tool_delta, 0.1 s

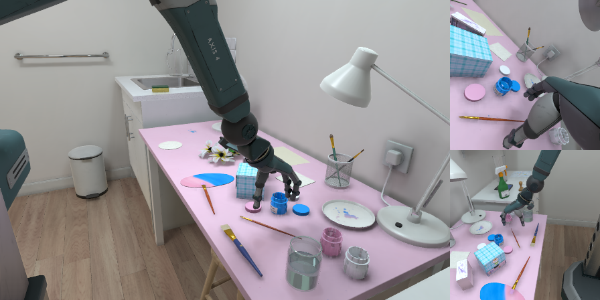R 127 377 640, 1 100 0, 89 -1 46, 87, tips 15 -4 125, 21 97 126, 4 98 125. Camera 470, 0 36 93, 100 -1 0

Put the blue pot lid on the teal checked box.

R508535501500498496481t500511500i500490500m500488500
